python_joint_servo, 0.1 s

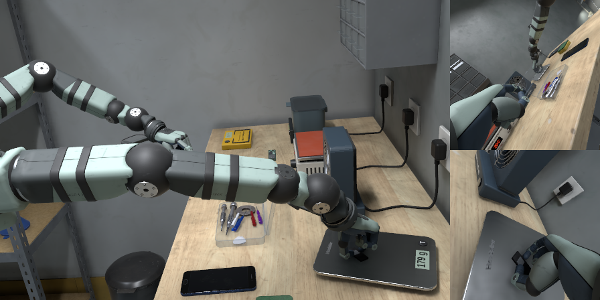R joints 99 46 19 29 3 -36 -42, 610 -600 18, 0 -1 -100, 98 -20 0, 8, tips 15 25 91, 15 52 92, 5 38 54, -8 36 48. L joints 111 12 37 80 -25 -14 -65, 571 -82 99, 13 -46 -88, -25 84 -48, 0, tips 27 -65 79, 24 -92 102, 4 -33 54, -8 -32 50. Torso joints 721. Camera -38 -1058 565, 57 74 -36, 76 -64 -11
right.servo_j([1.720, 0.808, 0.328, 0.512, 0.052, -0.631, -0.733])
right.gripper.move(0.008)
right.move_thumb(0.015, 0.025, 0.091)
right.move_index(0.015, 0.052, 0.092)
right.move_middle(0.005, 0.038, 0.054)
right.move_ring(-0.008, 0.036, 0.048)
left.servo_j([1.946, 0.205, 0.637, 1.401, -0.443, -0.247, -1.139])
left.gripper.move(0.000)
left.move_thumb(0.027, -0.065, 0.079)
left.move_index(0.024, -0.092, 0.102)
left.move_middle(0.004, -0.033, 0.054)
left.move_ring(-0.008, -0.032, 0.050)
torso.move(0.721)

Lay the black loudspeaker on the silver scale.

right.servo_j([1.715, 0.807, 0.330, 0.508, 0.050, -0.633, -0.733])
right.gripper.move(0.005)
right.move_thumb(0.015, 0.026, 0.091)
right.move_index(0.015, 0.051, 0.092)
left.servo_j([1.945, 0.204, 0.638, 1.399, -0.443, -0.248, -1.138])
left.move_middle(0.004, -0.034, 0.054)
